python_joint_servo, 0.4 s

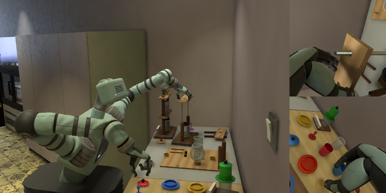R joints 70 143 -42 134 139 -49 20, 419 -342 199, -1 2 -100, 97 26 0, 19, tips 13 18 104, 13 61 105, 5 37 62. L joints 149 119 -100 98 105 -92 14, 509 571 291, 10 52 -85, -99 17 -1, 51, tips 13 -8 105, 18 -72 105, 4 -70 105. Torso joints 92. Base. Camera 650 -1363 697, -20 96 -20, 98 20 -3
right.servo_j([1.220, 2.488, -0.737, 2.333, 2.433, -0.850, 0.353])
right.gripper.move(0.019)
right.move_thumb(0.013, 0.018, 0.104)
right.move_index(0.013, 0.061, 0.105)
right.move_middle(0.005, 0.037, 0.062)
left.servo_j([2.597, 2.074, -1.751, 1.714, 1.834, -1.597, 0.249])
left.gripper.move(0.051)
left.move_thumb(0.013, -0.008, 0.105)
left.move_index(0.018, -0.072, 0.105)
left.move_middle(0.004, -0.070, 0.105)
torso.move(0.092)
base.move(0.000, 0.000, 0.000)

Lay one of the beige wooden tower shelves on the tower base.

right.servo_j([1.215, 2.484, -0.733, 2.330, 2.430, -0.850, 0.356])
left.servo_j([2.478, 2.159, -1.844, 1.843, 1.686, -1.355, 0.251])
left.gripper.move(0.036)
left.move_thumb(0.015, -0.034, 0.100)
left.move_index(0.017, -0.053, 0.103)
left.move_middle(0.004, -0.065, 0.105)
